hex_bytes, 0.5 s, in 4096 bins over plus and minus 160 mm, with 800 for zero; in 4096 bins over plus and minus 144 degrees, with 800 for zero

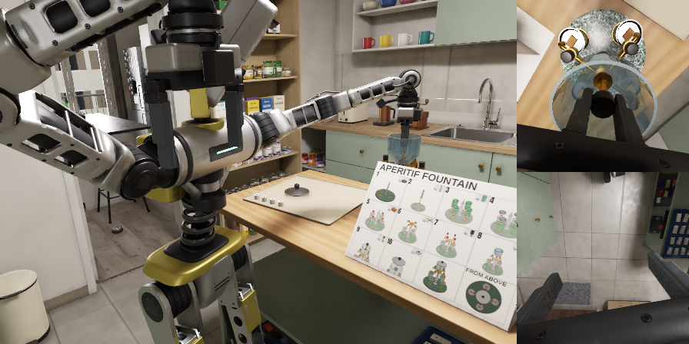R -72 93 432, 0 100 0, 58 0 81, 110. L 487 270 1172, 0 100 0, 46 0 89, 27. Base. Camera 555, -1 29 96, 100 5 0

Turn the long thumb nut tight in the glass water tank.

8008008008008008000008008008007FF801A98D89800800800
